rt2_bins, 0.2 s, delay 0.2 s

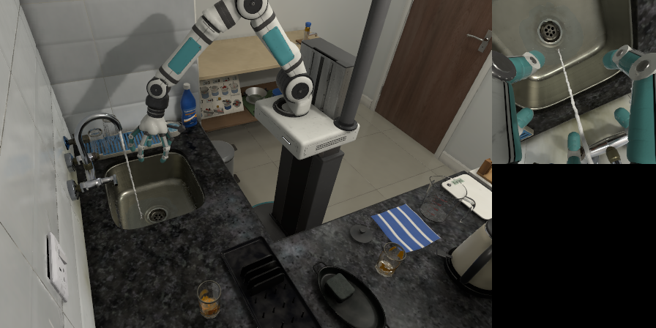R 610 -107 1015, 28 9 -96, 95 11 29, 111, tips 0 -64 147, 60 -19 147, 37 51 147, -37 51 146, -60 -20 147. Base. Camera 797 886 1804, -39 -64 -66, -87 49 5

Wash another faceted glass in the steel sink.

0 127 173 124 144 126 123 76 128 128 128 128 128 128 128 128 128 128 128 128 128 128 128 128 128 128
